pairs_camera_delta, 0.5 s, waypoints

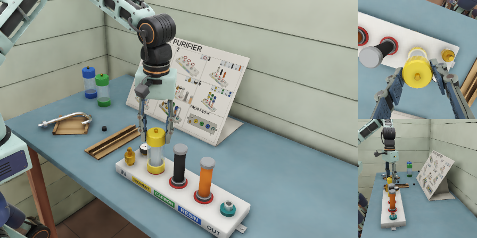R -62 41 840, -4 85 52, -100 -8 5, 51. Base. Camera 1471, 4 -85 -52

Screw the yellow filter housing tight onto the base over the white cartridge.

position x=+0 y=+1 z=+1 rotation rx=-0.3 ry=+0.9 rz=+0.6 grip=+12 | base forward=+0 left=+0 turn_left=+0.0
